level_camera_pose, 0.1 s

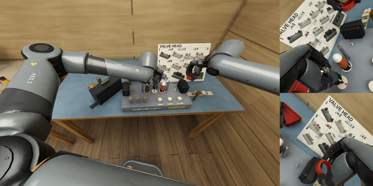R 309 357 449, 1 100 1, -6 0 100, 33, tips 16 21 123, 26 71 125, 6 70 125, -14 43 56. L 107 414 458, -2 100 2, -60 1 -80, 21, tips 17 -29 123, 25 -66 124, 6 -66 124, -14 -42 56. Camera 1357, 0 75 66, 100 0 0
R577589362501600501494500600033t500500500i500500500m500500500r500500500 L527603364498600502440501420021t500500500i500500500m500500500r500500500

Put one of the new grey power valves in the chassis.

R577589362501600501494500600019t501518496i499491498m500491497 L527605364498600502441500420006t501482495i499507498m500509497
